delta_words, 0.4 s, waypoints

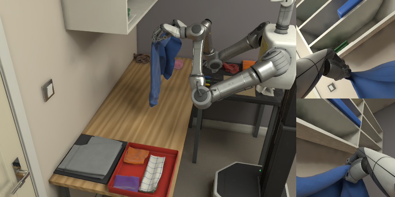R 116 647 1855, -76 57 32, -27 -71 65, 0, tips 17 39 135, 25 54 136, 5 54 137, -12 51 131. L 42 588 1554, -69 71 17, 68 71 -18, 0, tips 18 -46 135, 27 -56 136, 8 -54 135, -11 -51 132. Base. Camera 1195, 0 53 85, 100 0 0

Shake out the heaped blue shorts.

R left 23 up 72 away 5 tipaway 0t507546474i491473485m499484490r500500500 L left 23 up 73 away 5 tipaway 0t507454473i491527486m498512493r500500499 B500500500
